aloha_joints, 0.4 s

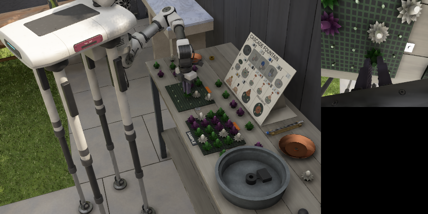R joints -10 104 86 134 76 83 56, 417 -291 888, -1 0 -100, 0 -100 0, 12. Torso joints 573. Base. Camera -568 -1480 1959, 45 66 -60, 78 -62 -10
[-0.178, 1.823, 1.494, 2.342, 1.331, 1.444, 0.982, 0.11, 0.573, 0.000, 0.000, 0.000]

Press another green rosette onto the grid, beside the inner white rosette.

[-0.178, 1.817, 1.514, 2.346, 1.350, 1.432, 0.954, 0.00, 0.573, 0.000, 0.000, 0.000]
